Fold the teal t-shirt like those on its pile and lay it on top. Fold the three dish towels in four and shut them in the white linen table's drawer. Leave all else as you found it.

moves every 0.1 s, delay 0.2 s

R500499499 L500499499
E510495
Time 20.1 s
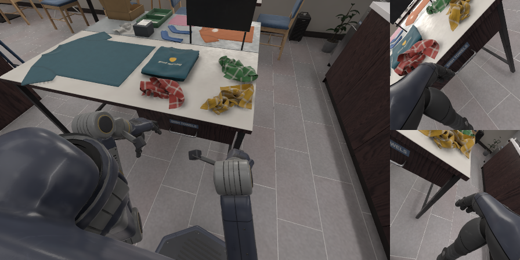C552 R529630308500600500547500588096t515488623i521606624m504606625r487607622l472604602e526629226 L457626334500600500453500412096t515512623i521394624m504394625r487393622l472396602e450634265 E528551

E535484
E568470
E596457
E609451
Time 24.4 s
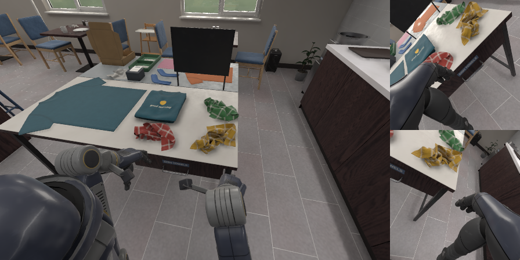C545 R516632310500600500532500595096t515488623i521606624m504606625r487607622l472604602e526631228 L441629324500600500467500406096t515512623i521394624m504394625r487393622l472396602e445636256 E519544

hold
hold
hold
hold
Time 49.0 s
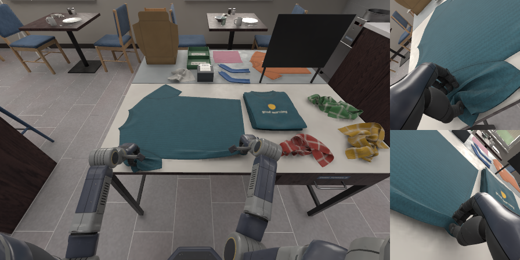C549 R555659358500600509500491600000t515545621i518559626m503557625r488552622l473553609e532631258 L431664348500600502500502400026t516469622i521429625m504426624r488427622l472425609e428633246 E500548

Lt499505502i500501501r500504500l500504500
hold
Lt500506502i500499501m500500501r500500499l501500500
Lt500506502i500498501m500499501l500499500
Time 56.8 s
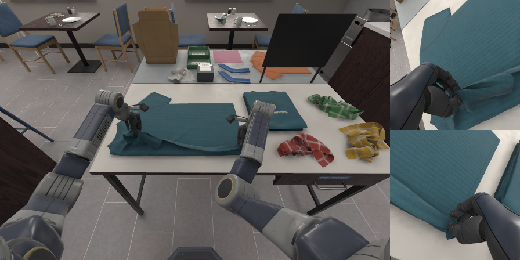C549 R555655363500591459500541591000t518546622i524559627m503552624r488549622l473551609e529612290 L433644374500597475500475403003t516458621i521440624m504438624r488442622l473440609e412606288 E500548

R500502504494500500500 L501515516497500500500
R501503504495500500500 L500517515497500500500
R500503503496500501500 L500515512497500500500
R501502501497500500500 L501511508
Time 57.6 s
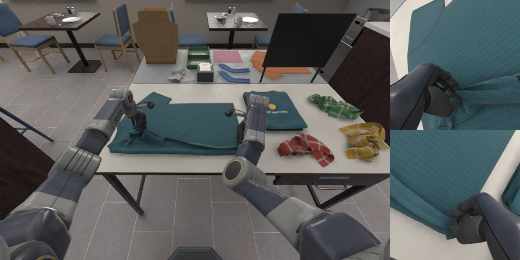C549 R555657366500584446500554584000t518546622i524559627m503551624r488549622l473551609e534605298 L432656386500594466500466406003t516458621i521440624m504438624r488442622l473440609e422596301 E500548

hold
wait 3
L501498498
hold
hold
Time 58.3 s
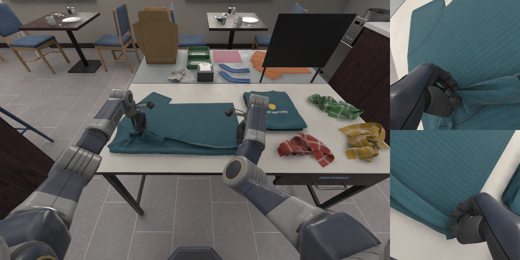C549 R555657366500584446500554584000t518546622i524559627m503551624r488549622l473551609e534605298 L432655386500594466500466406003t516458621i521440624m504438624r488442622l473440609e423596301 E500548

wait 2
R500499501
R500499504501500500500 L500500499
R501500508503500500500
R501500510504500500500 L501500498
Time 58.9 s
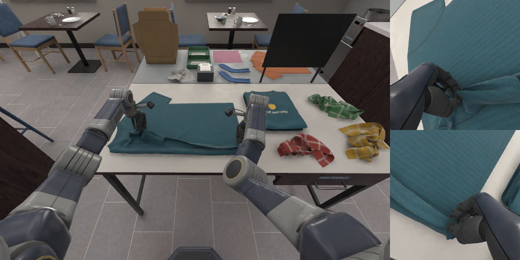C549 R555657367500584446500554584000t518546622i524559627m503551624r488549622l473551609e534604299 L432655386500594466500466406003t516458621i521441624m504438624r488442622l473440609e423596301 E500548

R501499511504500500500 L501500498
R501499511503500500500 L500501498
R501500511503500500500
R501500510504500500500 L501500498
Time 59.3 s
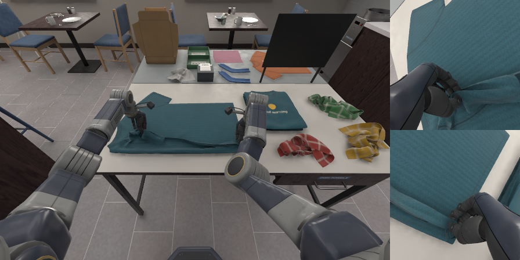C549 R555657372500587450500550587000t518546622i524559627m503551624r488549622l473551609e535603300 L432656386500594466500466406003t516458621i521441624m504438624r488442622l473440609e423596301 E500548

R501500508503500500500 L501500498
R501499505502500500500
R501499502 L500499499
R501499500501500500500
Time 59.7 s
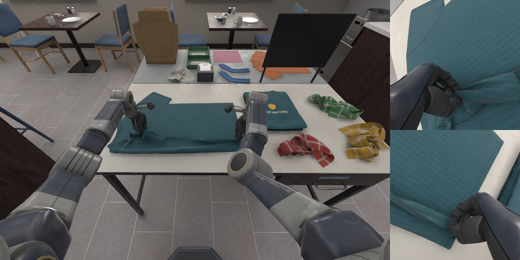C549 R555658376500589454500546589000t518546622i524559627m503551624r488549622l473551609e537601302 L433656386500594466500466406003t516458621i521441624m504438624r488442622l473440609e423596301 E500548

hold
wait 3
R500499498
hold
hold
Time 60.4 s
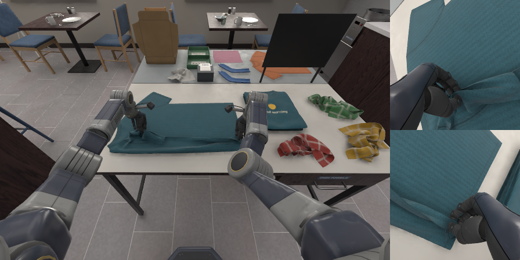C549 R555658377500589455500545589000t518546622i524559627m503551624r488549622l473551609e537601302 L432656386500594466500466406003t516458621i521441624m504438624r488442622l473440609e423596301 E500548

hold
R501498499501500500500t502528484i496476490m501494497r500501500l500501500e498496502 L500499498501500500500
R501498499502500500500t499513494i496485494m501499499r499505500l500505500 L500498499502500500500
R500497499503500500500t498495501i498496498m501506501r500508500l500508500 L500497499502500500500
R500497499503500500500t498489503i501499499m500507502r500508500 L501497499503500500500t501492497
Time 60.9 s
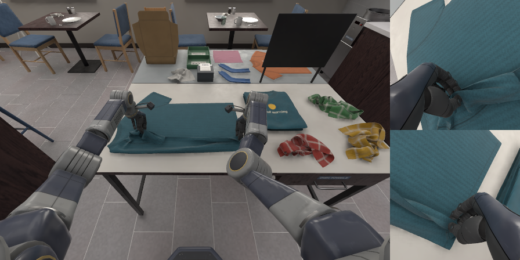C549 R555657377500590456500544590000t517546622i521560627m503552624r488549622l473552609e536600302 L432656386500594467500467406003t516458621i521441624m504438624r488442622l473440609e423596301 E500548

R500497500504500500500t497482503i501503499m500512502r500510500l500508500 L501497500503500500500t500496499i500504499r500499500l500499500
R500497500504500500500i500502499m500507501r500505500 L501497500503500500500t499507502i500498501m500498501r500495500l500494500
R501497500504500500500t499489500i500508499m500508500r500508500l500508500 L500496500503500500500t499514503i500494501m500495501r500492500l500492500
R501497500504500500500t500498500i500503500m500502500r500503500l500504500 L500497500503500500500t499514502m500496501
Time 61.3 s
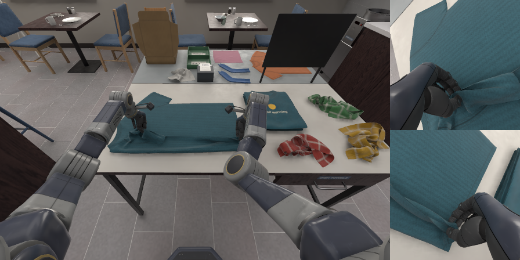C549 R555657378500592460500540592013t515533625i521560626m504561626r488560622l473561609e535602301 L433655387500596471500471404004t516459622i521440624m504439624r488441622l473439609e421598299 E500548

R500497500504500500500t500495500i500508501m500506500r500508500l500509500 L500497500503500500500t500513501i500491500m500493500r500492500l500492500
R500497500503500500500t500498500i500504501m500503500r500505500l500505500 L501497500503500500500t500505500i500497500m500498500r500497500l500497500
R500497500503500500500t500493500i500508500m500507500r500508500l500508500 L501497500503500500500t500507500i500493500m500493500r500493500l500493500
R500497500504500500500t500498500i500502500m500502500r500502500l500502500 L501496500503500500500t500503500i500497500m500497500r500497500l500497500
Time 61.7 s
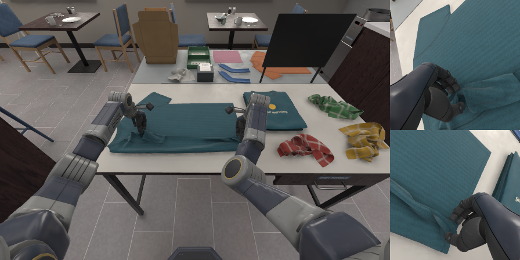C549 R555656379500594466500534594026t515526625i521567626m504567626r488567622l472569609e533604299 L432654388500597475500475403027t515474624i521432625m504432625r488432622l473430609e420599298 E500548

R501497500504500500500t500494500i500505500m500506500r500505500l500506500 L500497499503500500500t500506500i500494500m500494500r500494500l500494500
Rr500504500 L500498499
R500499499
hold
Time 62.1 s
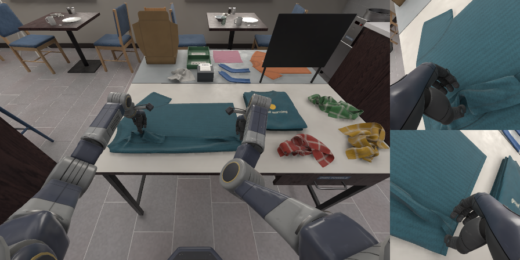C549 R555655379500596471500529596037t515521625i521573626m504573626r487573622l472576610e532605297 L432654388500598479500479402038t515479624i521427625m504427625r488426622l473424610e419601296 E500548

hold
hold
R501499497504500500500 L501498495503500501500
R500499495508500500500 L503496490507500501500
R500498493512500500500 L504496485510500500500e488520476
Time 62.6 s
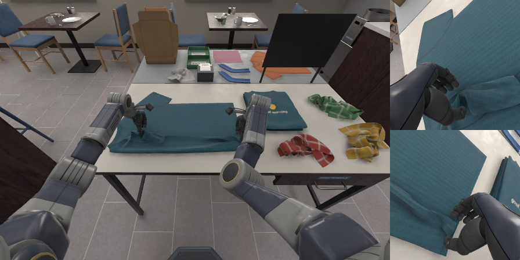C549 R555655379500596471500529596041t514519625i521575626m504575626r487576622l472578609e532605297 L432654388500598479500479402041t515481624i521425625m504425625r488424622l473423609e419601296 E500548

R500498493515500500500 L505495482512500499500e489523471
R500498493516500500500 L505496483513500499500e494524469
R501499493516500500500 L506498485514500500500
R501500494516500500500 L506499487514500500500
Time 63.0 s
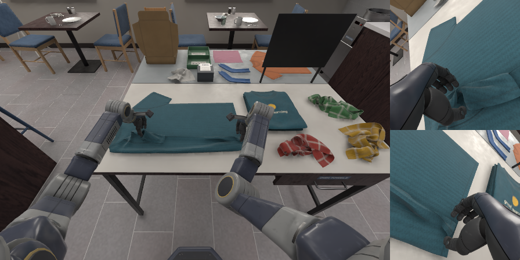C549 R555654378500599487500513599041t514519625i521575626m504575626r487576622l472578609e528613288 L434652384500600493500493400041t515481624i521425625m504425625r488424622l473423609e414610285 E500548

R501500495516500500500 L506499489513500500500
R501500496516500500500 L505499492513500500500
R500501496516500500500 L505501494514500500500
R500505497516500500500 L505508496515500500500
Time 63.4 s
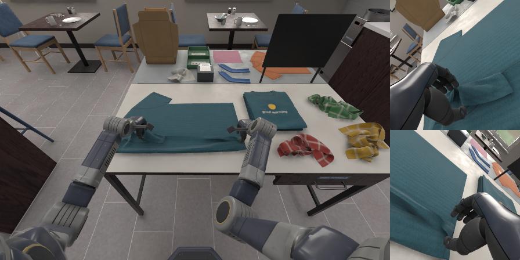C549 R555654377500599512500488599041t514519625i521575626m504575626r487576622l472578609e528622275 L436652379500599514500514401041t515481624i521425625m504425625r488424622l473423609e416620272 E500548

R501509498515500500500 L505515497515500500500
R501508500512500501500 L504513498512500500500
R500505501508500501500 L503507500508500500500
R500502504504500500500 L501503506
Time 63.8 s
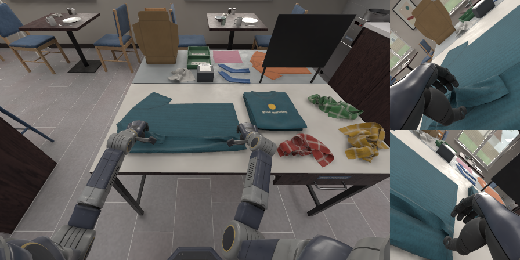C549 R555656377500594535500465594041t514519625i521575626m504575626r487576622l472578609e532629263 L438655379500593536500536407041t515481624i521425625m504425625r488424622l473423609e422628260 E500548

R500500507 L501501511
R500499510e493494513 L502499516
R500499511 L502499520
R500499512 L501499523
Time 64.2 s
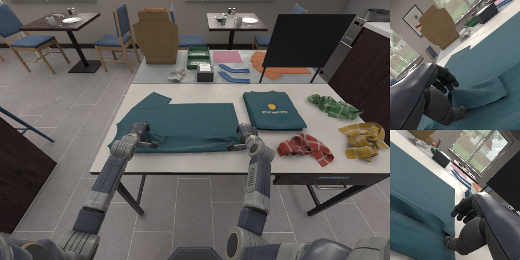C549 R555657379500591542500458591041t514519625i521575626m504575626r487576622l472578609e534630261 L439657382500591542500542409041t515481624i521425625m504425625r488424622l473423609e424629260 E500548

R501499513 L501498525
R501499514 L502498527
R500499515 L502498527e497483530
R501499516 L501499526
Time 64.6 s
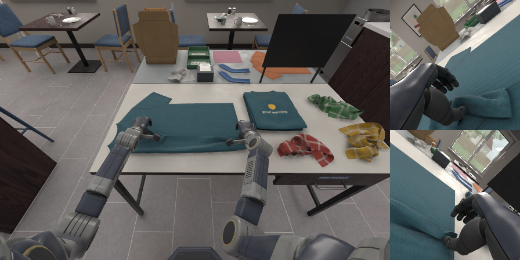C549 R555657385500591542500458591041t514519625i521575626m504575626r487576622l472578609e532628267 L440657392500591542500542409041t515481624i521425625m504425625r488424622l473423609e422624270 E500548

R501499515 L500499525
R500499514 L501498523
R500499514 L501497521
R501497514500500500500 L500496518500500500500
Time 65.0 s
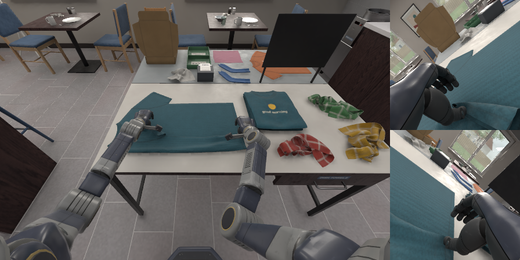C549 R555657392500591542500458591041t514519625i521575626m504575626r487576622l472578609e531624274 L440657404500591542500542409041t515481624i521425625m504425625r488424622l473423609e422617282 E500548

R501495513498500500500 L500494515498500500500
R501490513497500500500 L500489512497500500500
R500486513497500500500 L499483511497500500500
R500482513497500500500 L498479511497500500500
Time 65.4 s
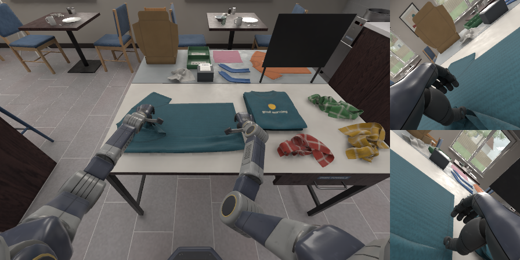C549 R555656399500591541500459591041t514519625i521575626m504575626r487576622l472578609e532620281 L440656413500591541500541409041t515481624i521425625m504425625r488424622l473423609e423609291 E500548

R500481512497500500500e497480521 L499477510497500500500
R501483510497500500500 L499480507497500500500
R500488507 L499485504
R501493503 L500492501
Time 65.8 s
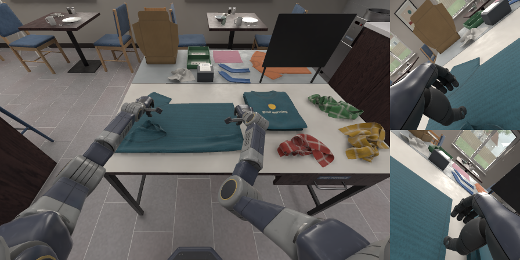C549 R555650405500593536500464593041t514519625i521575626m504575626r487576622l472578609e530613289 L439648418500593536500536407041t515481624i521425625m504425625r488424622l473423609e424601298 E500548

hold
R500499498
hold
hold
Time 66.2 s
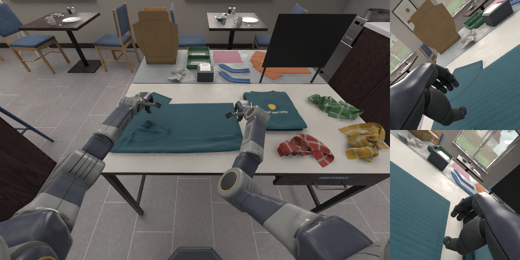C549 R555647407500594535500465594041t514519625i521575626m504575626r487576622l472578609e530610292 L439644419500594535500535406041t515481624i521425625m504425625r488424622l473423609e424599300 E500548

hold
hold
B503500500
B510501500
B519502500
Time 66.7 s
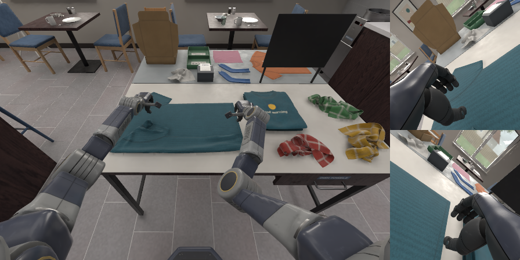C549 R555647407500594535500465594041t514519625i521575626m504575626r487576622l472578609e530610292 L439644419500594535500535406041t515481624i521425625m504425625r488424622l473423609e424599300 E500548

B527503499
B535504499
B541505499
B545505499
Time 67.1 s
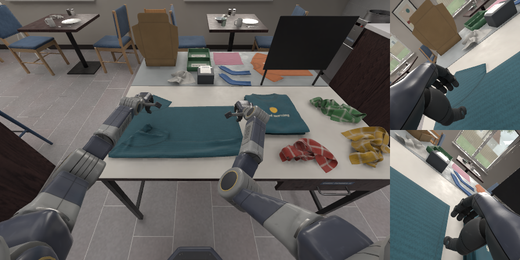C549 R555647408500594535500465594041t514519625i521575626m504575626r487576622l472578609e530610294 L439644420500594535500535406041t515481624i521425625m504425625r488424622l473423609e424599301 E500548

B548505499
B549505499
B548505499
B546505499
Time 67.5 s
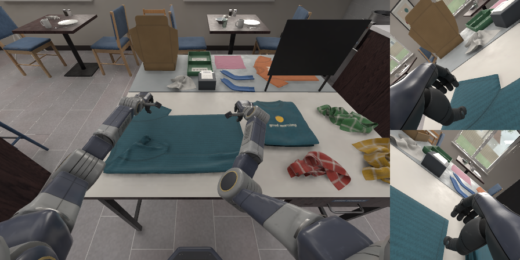C549 R555647407500594535500465594041t514519625i521575626m504575626r487576622l472578609e531610290 L439644420500594535500535406041t515481624i521425625m504425625r488424622l473423609e424599297 E500548

B542505499
B537504499
B530503499
B523503500
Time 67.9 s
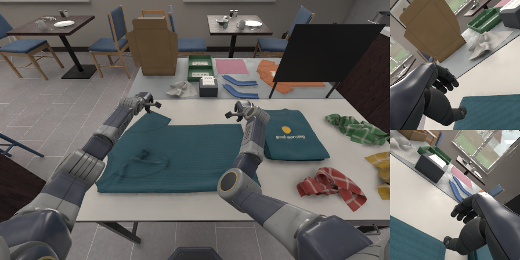C549 R555647406500594534500466594041t514519625i521575626m504575626r487576622l472578609e531610289 L439644419500594535500535406041t515481624i521425625m504425625r488424622l473423609e424599297 E500548

B514502500
B506500500
hold
hold
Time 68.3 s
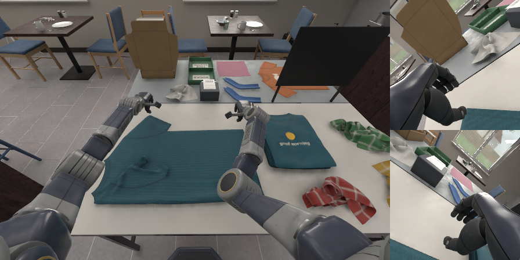C549 R555647406500594534500466594041t514519625i521575626m504575626r487576622l472578609e530610290 L439644419500594535500535406041t515481624i521425625m504425625r488424622l473423609e424599298 E500548

hold
hold
hold
hold
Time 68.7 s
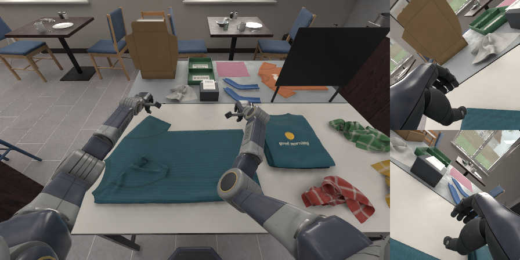C549 R555646407500594535500465594041t514519625i521575626m504575626r487576622l472578609e530610292 L439644419500594535500535406041t515481624i521425625m504425625r488424622l473423609e424599300 E500548

hold
hold
hold
R501500494498500500500i500501500 L499501495498500500500t500502500i500498500m500498500r500499500l500498500
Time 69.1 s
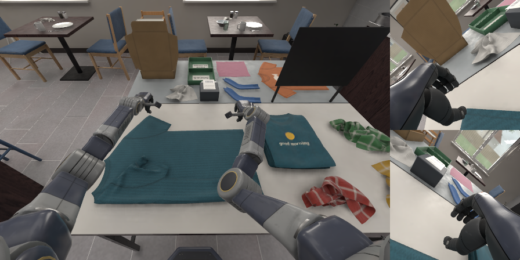C549 R555647407500594535500465594041t514519625i521575626m504575626r487576622l472578609e530610292 L439644419500594535500535406041t515481624i521425625m504425625r488424622l473423609e424599300 E500548

R502502489496500500500t501498500i500502500m500501500r500501500l500501500 L497503491496500500500t500504500i500496500m500496500r500496500l500496500
R502504484494500500500 L495506488493500500500
R503505481491500500500i500502500m500502500r500502500l500502500 L494508486492500500500t500504500i500497500m500497500r500496500l500497500
R503506481490500500500t500499500 L494509486491500500500t500504500i500496500m500496500r500496500l500496500
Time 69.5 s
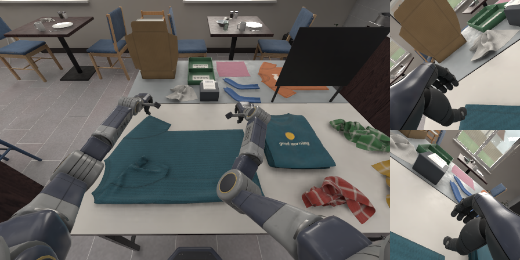C549 R555648404500595531500469595043t515518625i521576626m504576626r487576622l472578609e530611291 L438645417500595531500531405046t515484624i521423625m504422625r488422622l473420610e423599299 E500548

R502508483491500500500t500498500i500502500m500502500r500502500l500502500 L495511487490499500500
R502510486491500500500 L497511490491500501500t500505500i500495500m500496500r500496500l500496500
R502511489490500500500t500498500m500502500r500502500l500502500 L498512492491500500500i500497500m500497500
R502511493490500500500 L497512494491500500500t500505500i500495500m500495500r500495500l501498500
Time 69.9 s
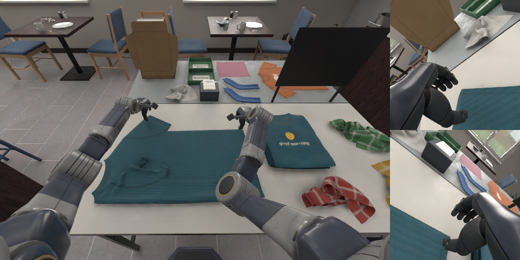C549 R556651396500599517499483599047t515516625i521578626m504578626r487578622l472580610e529612290 L435651411500599517501517401055t515488624i521418625m504418625r488418622l472415610e422599299 E500548

R501511495491500500500 L498512496491500500500i500497500m500497500r500497500l500497500
R501513497494499500500 L500514497494499501500t500503500i500497500m500497500r500497500
R501514499 L501514498497500501500
R501512499499500500500 L500511498499500500500l500499500
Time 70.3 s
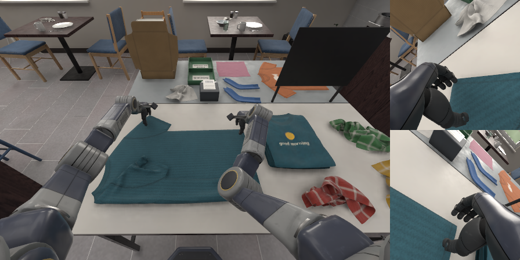C549 R557657392500600503499497600049t515515625i521578626m504579626r487580622l472582610e531610293 L434657409500600504501504400064t514493624i521413625m504414625r488413622l472411609e426595303 E500548

R500509498 L501507497
R500504498 L501504497
R500501499
hold
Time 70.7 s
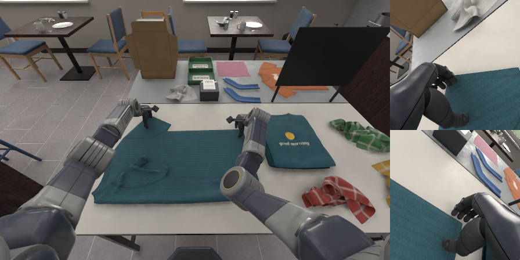C549 R557662392500600501499499600049t515515625i521578626m504579626r487580622l472582610e532610293 L434661409500600502501502400066t514494624i521413625m504413625r488412622l472411609e431593306 E500548

hold
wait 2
L500498496
L500497496
hold
